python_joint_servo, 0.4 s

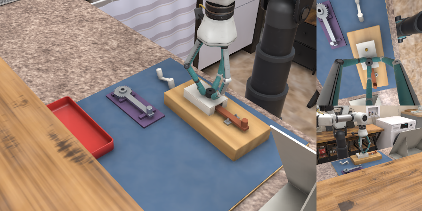R joints 83 16 -97 121 79 -86 -30, 395 87 92, 0 0 -100, -72 70 0, 18, tips 0 -16 199, 13 8 199, -14 8 199. Torso joints 490. Camera 927 555 636, -47 -60 -64, -78 63 -1
arm.servo_j([1.444, 0.280, -1.693, 2.119, 1.377, -1.508, -0.519])
arm.gripper.move(0.018)
arm.move_thumb(0.000, -0.016, 0.199)
arm.move_index(0.013, 0.008, 0.199)
arm.move_middle(-0.014, 0.008, 0.199)
torso.move(0.490)

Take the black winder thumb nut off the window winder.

arm.servo_j([1.472, 0.278, -1.711, 2.119, 1.398, -1.483, -1.069])
arm.gripper.move(0.004)
arm.move_thumb(0.000, -0.007, 0.196)
arm.move_index(0.002, 0.000, 0.195)
arm.move_middle(-0.002, 0.002, 0.195)
